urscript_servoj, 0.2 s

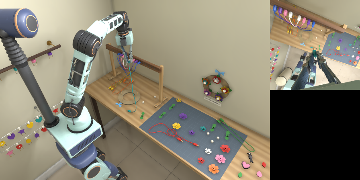R joints 47 22 73 92 -25 78 -9, 493 54 454, 8 -3 -100, 59 -80 8, 14. Torso joints 407. Base. Camera -221 -787 1123, 50 57 -65, 71 -70 -7
servoj([0.8288, 0.3819, 1.2657, 1.6075, -0.4371, 1.3676, -0.1565])
rq_move(229)
set_torso([0.407])
set_base([0.000, 0.000, 0.0000])

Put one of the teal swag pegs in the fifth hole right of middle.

servoj([0.8002, 0.3614, 1.1822, 1.7406, -0.4444, 1.0935, 0.0988])
rq_move(255)
set_base([0.000, 0.000, 0.0005])
